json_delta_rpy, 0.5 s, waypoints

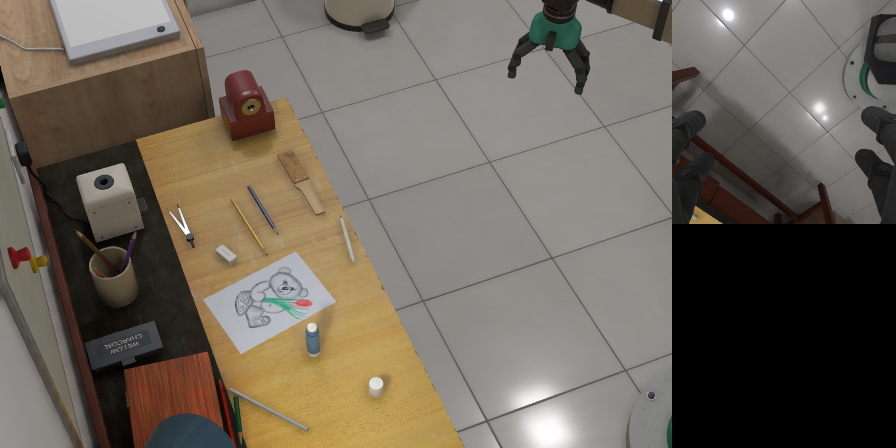R -72 -605 243, 0 -1 -100, -5 100 -1, 115, tips 18 -66 147, 18 66 147, -18 66 147, -18 -66 147. Camera 1468 -323 1644, -57 -28 -77, -41 91 -3

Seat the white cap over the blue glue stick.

{"arm": {"position": {"x": 76.5, "y": -7.6, "z": 1.5}, "rotation": {"roll": -4.9, "pitch": 4.3, "yaw": 37.6}, "grip": 0.66, "thumb": {"thumb_x": 0.0, "thumb_y": 13.8, "thumb_z": -0.5}, "index": {"index_x": 0.0, "index_y": -21.4, "index_z": -0.5}, "middle": {"middle_x": 0.0, "middle_y": -21.5, "middle_z": -0.5}, "ring": {"ring_x": 0.0, "ring_y": 21.4, "ring_z": -0.5}}}
